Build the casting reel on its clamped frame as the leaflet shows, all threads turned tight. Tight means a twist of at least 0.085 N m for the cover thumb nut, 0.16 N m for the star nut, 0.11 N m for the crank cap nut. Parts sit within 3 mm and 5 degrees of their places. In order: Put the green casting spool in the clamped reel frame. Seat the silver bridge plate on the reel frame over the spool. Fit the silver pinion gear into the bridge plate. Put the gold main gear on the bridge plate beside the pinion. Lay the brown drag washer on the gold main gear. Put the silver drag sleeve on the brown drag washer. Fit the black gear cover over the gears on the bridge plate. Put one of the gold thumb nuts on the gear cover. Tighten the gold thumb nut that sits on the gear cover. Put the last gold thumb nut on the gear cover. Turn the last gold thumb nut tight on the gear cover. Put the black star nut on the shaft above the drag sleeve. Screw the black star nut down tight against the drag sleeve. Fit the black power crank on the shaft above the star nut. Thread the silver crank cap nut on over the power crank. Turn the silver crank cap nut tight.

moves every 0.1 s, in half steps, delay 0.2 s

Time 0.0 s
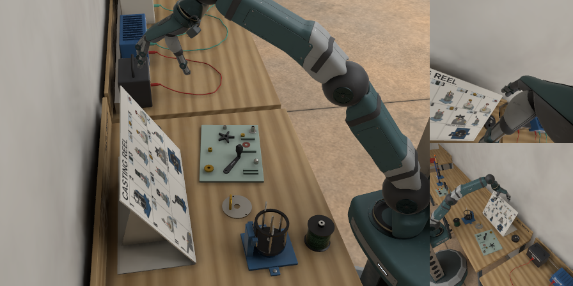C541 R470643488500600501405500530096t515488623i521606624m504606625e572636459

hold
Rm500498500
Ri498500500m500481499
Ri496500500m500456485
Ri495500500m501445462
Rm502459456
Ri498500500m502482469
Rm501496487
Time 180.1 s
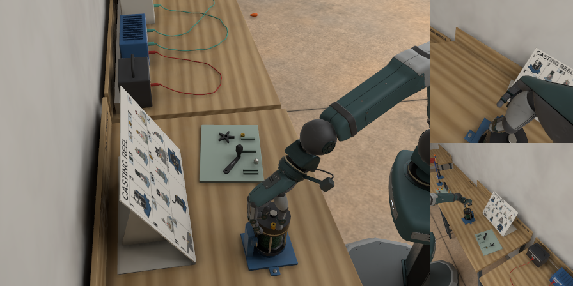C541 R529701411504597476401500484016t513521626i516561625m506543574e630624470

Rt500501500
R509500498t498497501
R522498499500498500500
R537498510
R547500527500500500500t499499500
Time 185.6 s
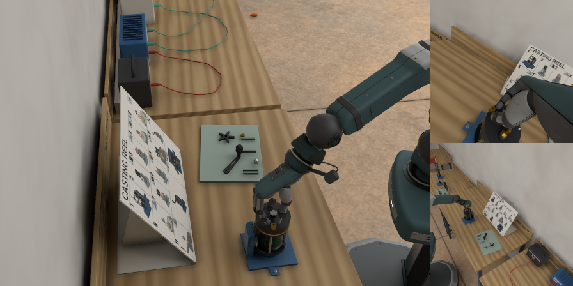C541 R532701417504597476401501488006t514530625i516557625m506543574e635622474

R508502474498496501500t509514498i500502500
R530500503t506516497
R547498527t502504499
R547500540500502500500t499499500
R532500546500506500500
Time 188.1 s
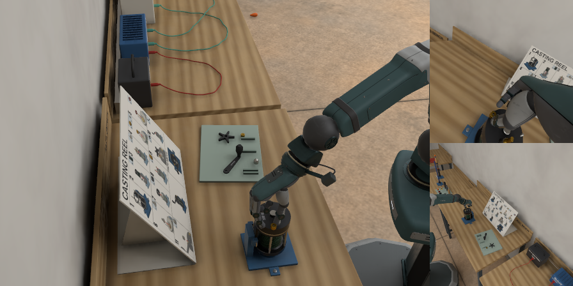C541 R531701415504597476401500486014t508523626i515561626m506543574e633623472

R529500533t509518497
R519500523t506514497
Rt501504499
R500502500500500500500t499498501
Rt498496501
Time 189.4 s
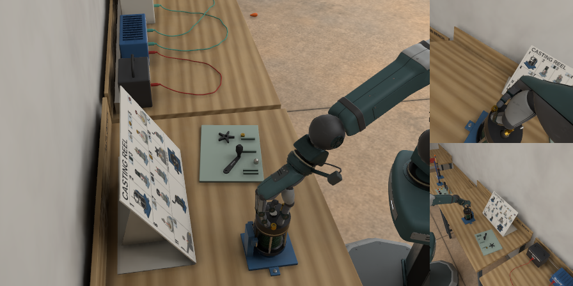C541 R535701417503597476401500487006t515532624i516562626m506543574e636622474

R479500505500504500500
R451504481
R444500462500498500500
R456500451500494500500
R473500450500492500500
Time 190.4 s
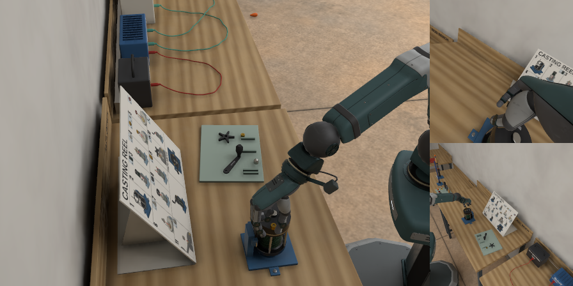C541 R532701410505597476401501483007t515530625i516562626m506543574e631624470

R535500554500508500500t497496500
R504502549500508497500t497496500i499485497
R475500531500506497500i498475496
R443504487i500489498
R431502457502498499500i500499500
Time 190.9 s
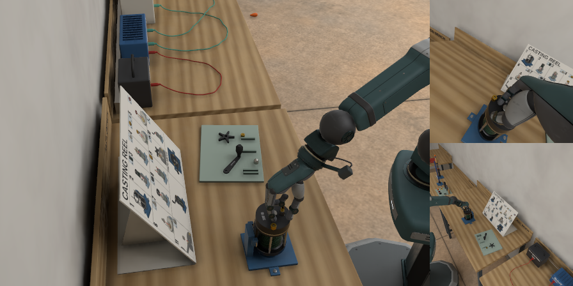C541 R540701422502597475401499488006t516533624i516564626m506543574e642621477

R445500446500494500500i500503501
R470500445498494501500
R499504458498494501500t511511499
R528506477498494501500t518519500
R553504508498498501500t525523500
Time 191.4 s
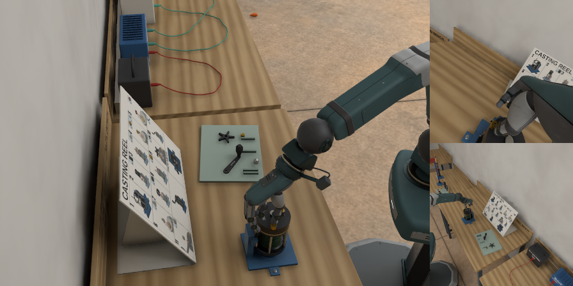C541 R528701412504597476401501485021t495516623i516561625m506543574e629625470

R561504532498502501500t525523499
R541502539498504501500t509507499
R516498528498504501500t499496501
R507502530500506497500t495493502i498495499
R506502538500506497500
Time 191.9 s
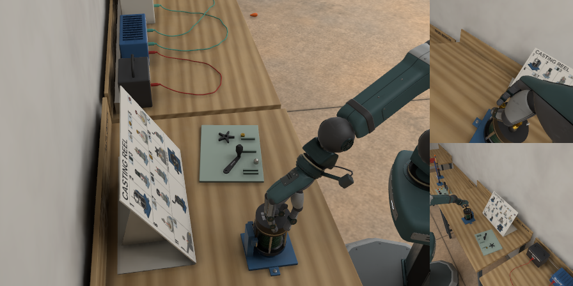C541 R540701414503597475401499483000t520539623i517565626m506543574e639621474

R501502542500506497500i496494498
R493502545500508497500i495491497
R485502546i495488497
R476502545t500499500i494487496
R467502542500508497500i494487496
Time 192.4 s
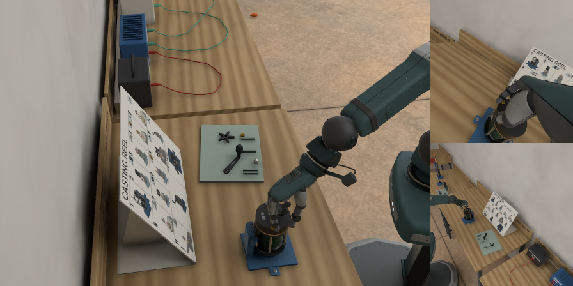C541 R541701415503597475401499485009t515532625i520569627m506543574e641621476

R463500540i494489496
R469500543
Ri495499499
R487498550i495504500
Ri494507501
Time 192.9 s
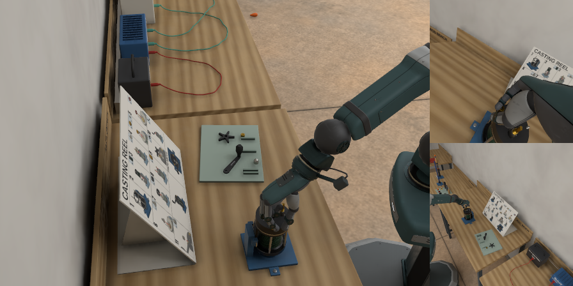C541 R536702414503597476401499486001t515532625i518551622m506543574e638622474

Ri493510502
R482496546i493512503
R467498537499502498500i492514503
R459498525499500498500i491515503
R455496513i490520504
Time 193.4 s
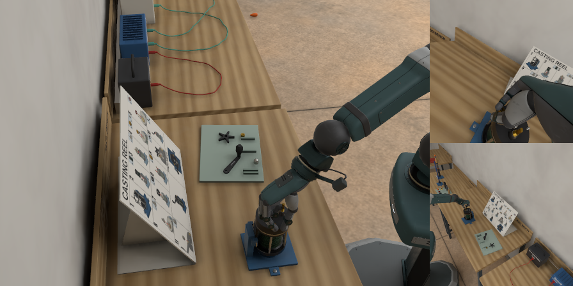C541 R536702414503597476401500488000t515532625i517550622m506543574e638622475

R457496502500498500500i489526505
R469504475t496507498i497506500
R484506472503496500500t494516497i500495499
R493502480500496500500t496520496i501492499
R508500487500496500500t496514497
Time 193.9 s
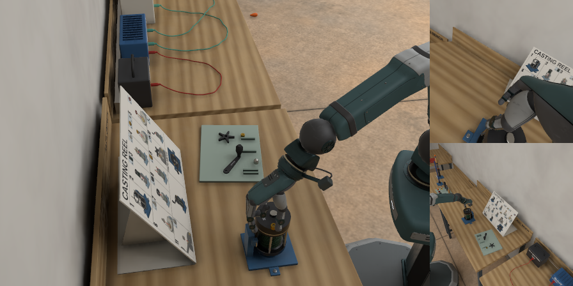C541 R529701412504597475401500486021t518520626i514569626m506543574e631624471

R517498492t500503500
R521500502t501497501
R524500509t501495501
R529500516t501496501
R530500520
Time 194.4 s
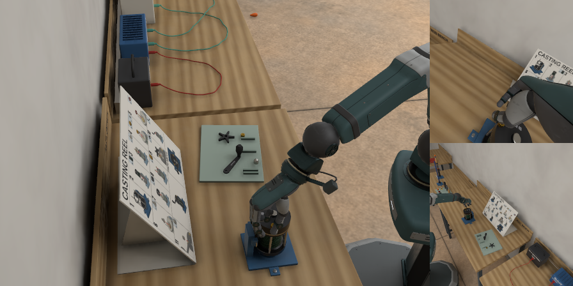C541 R532701410504597475401500484003t514535624i515562625m506543574e631624470

R526498525
R526500528500502500500
R521502529500504500500
R519500533i500490498
R512502533500504497500i500482497
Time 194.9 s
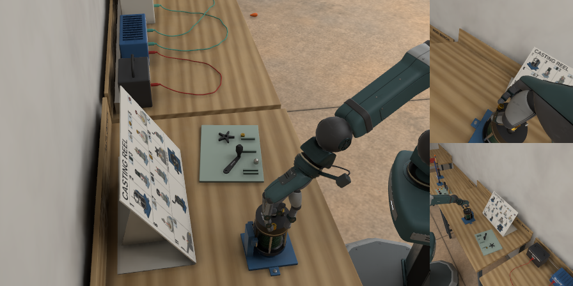C541 R539701415503597475401499485012t515532625i515573627m506543574e639621474

R505502531500506497500i500476496
R496502518i503478495
R484504509502502499500i500496499
R477502502i499504501
R472500493i499507502
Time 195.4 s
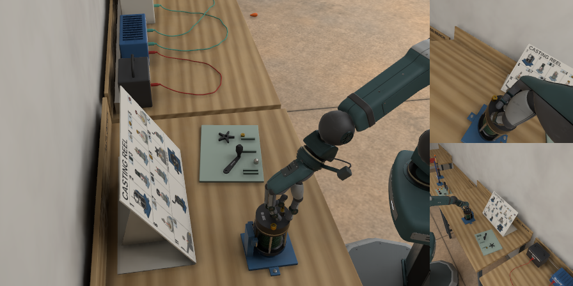C541 R539701421503597476401500488003t515532625i516555623m506543574e642621476

R469500485
R469500481
R472500476
R475500473500498500500
R478502474
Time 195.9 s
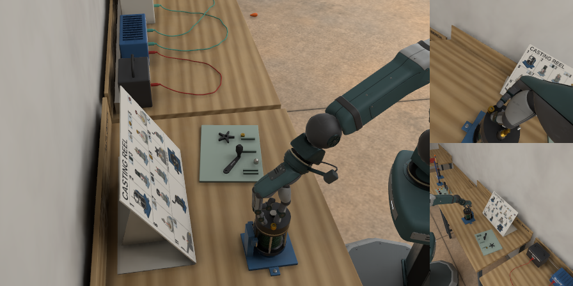C541 R532701418503597476401500488006t515531625i516561625m506543574e635622474

R481504471498496501500t507507499
R489504471t512512499
R495504474498498501500t518516498
R496504478498498501500t521520498
R495504484t527523498
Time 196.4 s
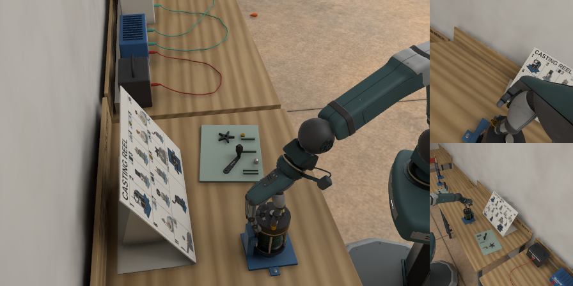C541 R529701413504597476401501485018t498519624i516561625m506543574e630624470

R495504486t531525497
Rt534528496
Rt536530495
R498504487t538532494
R504504485t539534492
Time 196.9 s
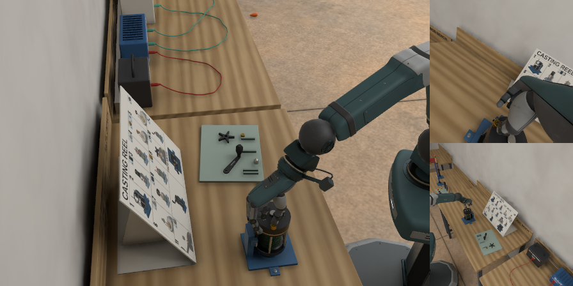C541 R529701412505597477401501483016t495521622i516561625m506543574e630624470

R512504486497500502500t540534491
R518504491t540533489
R522502496t540531489
R523504511t518518491
R525498534499504498500t491485507
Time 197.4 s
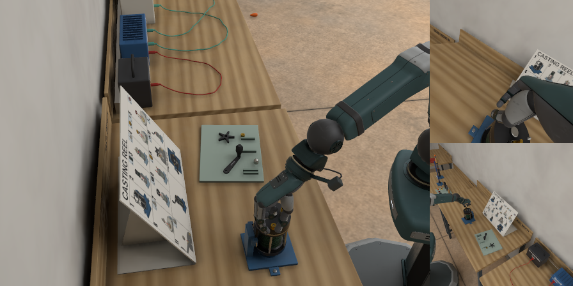C541 R534701411504597476402500482000t528547619i516561625m506543574e633623471

R526498535499506498500t482477511
R520502530t482480508
R516502538500504500500t489489503i499495499
R505502541502506499500i497493498
R497502542i496489497
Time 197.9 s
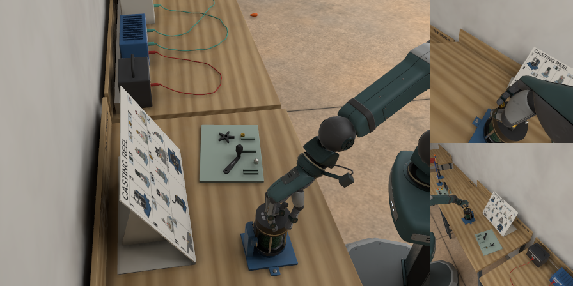C541 R540701415503597475401499484006t518535624i519569627m506543574e640621475

R488502544502508496500i495487497
R481502544500508497500i495485496
R471504541i494485496
R463502537i494486496
R459502533i495490496
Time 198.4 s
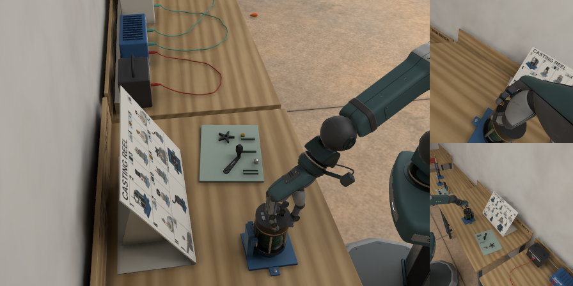C541 R540701415502597475401499485007t515532624i520565627m506543574e641621476

R456500528i496496497
R458498521500504497500i496503500
R462494513500500500500i494511504
R468496501i493516505
R476498481500496500500t493509498i496510503
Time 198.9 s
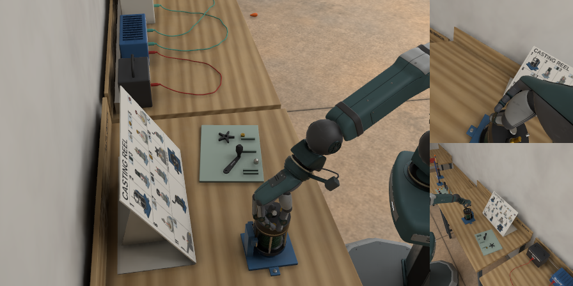C541 R532701414503597475401500487003t518527625i518547620m506543574e634623472

R486500478t493517497i499506501
R497500482500496500500t492518497
R509500486500496500500t495509498i500501500
R516498491501496502500t500500501
R521498502t502496501
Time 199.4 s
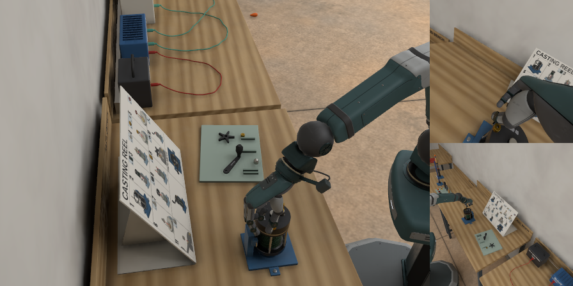C541 R528701411504597475401500485002t513535624i515561625m506543574e629625470

R526500508
R523500511
R517500512t501498500
R506498518500502500500
R501496524500506500500
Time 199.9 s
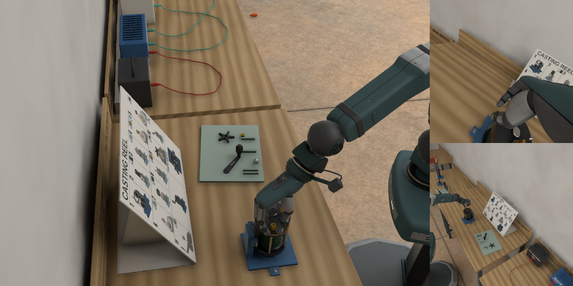C541 R534701412504597476401500483005t515533624i516561625m506543574e634623471

R497496520
R498498511
R500500503
hold
hold
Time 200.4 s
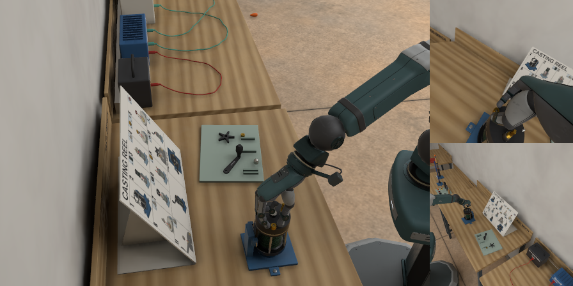C541 R534701416503597475401500486006t515531624i516561625m506543574e636622473

R501502492500498500500
R505506479500496500500
R512506486
R520502507
R525498521500502500500
R521500525
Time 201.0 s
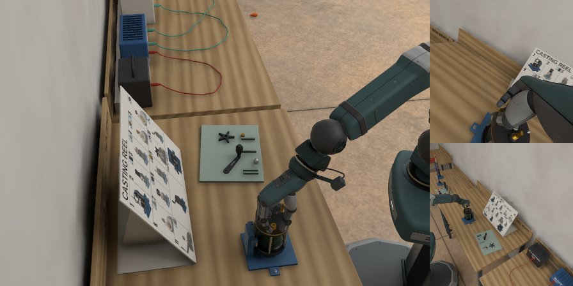C541 R536702413504597476401500484006t515531624i516561625m506543574e636622473

R516502528502504499500i500493499
R514502532i500487498
R509502528500504497500i500481497
R503500525500504497500i499475495
Ri499471494
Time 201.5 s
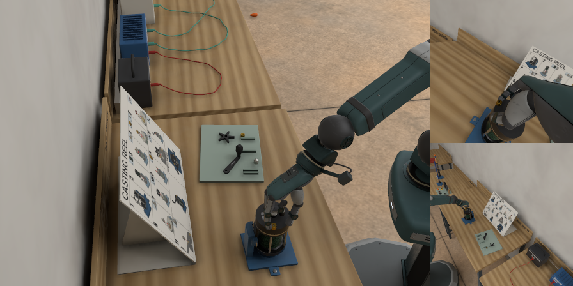C541 R540701417503597475401499485015t515531624i518580628m506543574e640621475

R503500525i499468492
Ri500466491
Ri496498499
R505500526t501504499i498509499m500500498
Rt500505499i498510499m500500497
Rm500500497
Rt500503499m500500497
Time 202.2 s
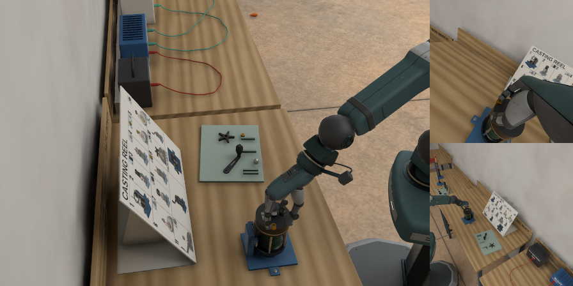C541 R540701417503597475401499485017t515532624i518584628m506543574e641621476

R496502505t500502499m500500497
R500502503m500500497
Rm500500497
Rm501500497
R498502501m501500497
